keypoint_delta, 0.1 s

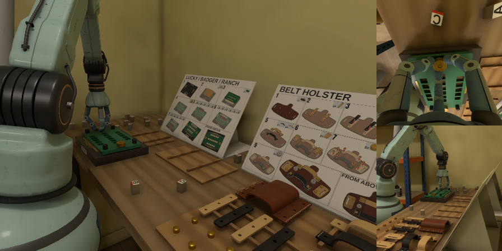R -356 279 927, 0 100 -1, 100 0 4, 23, tips 0 -19 147, 20 6 147, -17 7 146. Base. Camera 337, 1 27 96, 100 -3 0

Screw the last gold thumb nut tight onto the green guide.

R501499503495501500505501500t500496500i503503500m496502500
